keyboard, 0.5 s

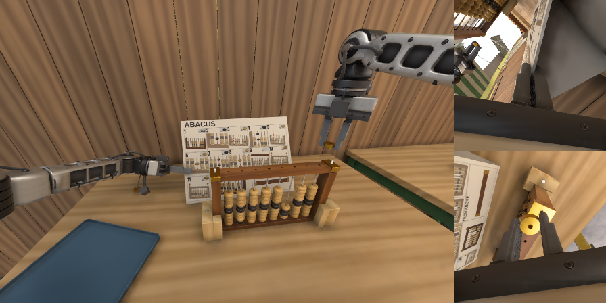R 273 162 368, 0 100 0, 72 0 -70, 25. L -140 312 459, 98 18 6, -14 50 85, 3. Base. Head 17 27. Camera 418, 0 45 89, 100 0 0

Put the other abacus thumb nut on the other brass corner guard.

R> x24 L> a54 s6 x2
